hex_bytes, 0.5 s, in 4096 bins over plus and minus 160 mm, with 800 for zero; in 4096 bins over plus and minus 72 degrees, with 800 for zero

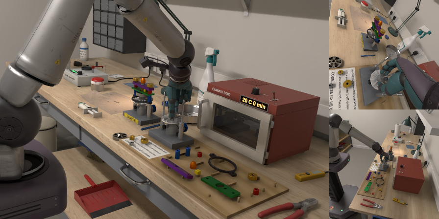R 50 349 1054, 0 100 0, 10 0 100, 26, tips 15 25 124, 24 66 125, 6 67 125, -10 40 66, -22 39 60. Base. Camera 456, 2 31 95, 100 -7 0

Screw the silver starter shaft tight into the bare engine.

800800800800800800D4C8098737F57F67F68018017DD7F2800800800800800800800800800
